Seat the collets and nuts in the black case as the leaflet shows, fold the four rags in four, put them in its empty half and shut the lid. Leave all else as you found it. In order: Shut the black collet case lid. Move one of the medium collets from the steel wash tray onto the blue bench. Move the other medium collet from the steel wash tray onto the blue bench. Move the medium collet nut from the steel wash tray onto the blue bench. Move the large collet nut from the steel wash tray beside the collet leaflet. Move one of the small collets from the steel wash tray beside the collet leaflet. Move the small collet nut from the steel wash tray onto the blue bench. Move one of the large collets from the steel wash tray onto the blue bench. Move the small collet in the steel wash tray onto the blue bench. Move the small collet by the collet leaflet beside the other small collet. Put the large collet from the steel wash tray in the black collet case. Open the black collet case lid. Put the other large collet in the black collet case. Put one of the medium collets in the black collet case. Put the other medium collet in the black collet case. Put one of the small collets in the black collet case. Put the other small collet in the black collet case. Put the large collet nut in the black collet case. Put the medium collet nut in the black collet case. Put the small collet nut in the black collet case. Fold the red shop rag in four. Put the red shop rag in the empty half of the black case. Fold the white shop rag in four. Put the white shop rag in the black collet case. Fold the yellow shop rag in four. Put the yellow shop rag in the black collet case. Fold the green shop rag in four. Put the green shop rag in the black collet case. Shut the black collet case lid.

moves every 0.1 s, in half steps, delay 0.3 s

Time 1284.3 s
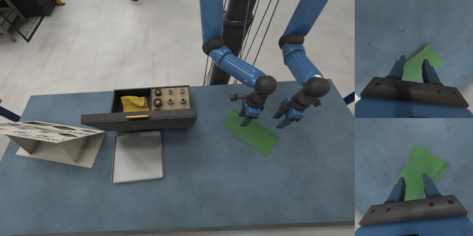C562 R571678335494599490499510599051e536629411 L612678334487599489501489401050e629633419

R511506478506466498504 L476506509504466502504
R509508478506466498500 L476508509504466502500
R509508476506466498503 L476508507504466502504
R509508476506466496500 L476508507504466502500
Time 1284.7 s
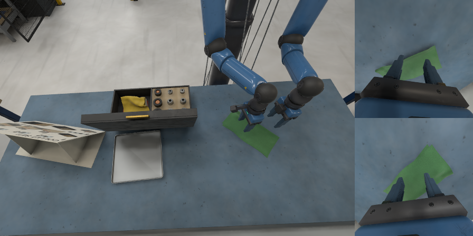C562 R573679330499600494472506596058e538627405 L607679336489599489527493404057e628633420

R509506478506464496504 L476508507504466502503
R509506478506464498500 L476508509504464502500
R509506478506466498504 L476508509504464502504
R509508478506466496500 L476508509504466504500
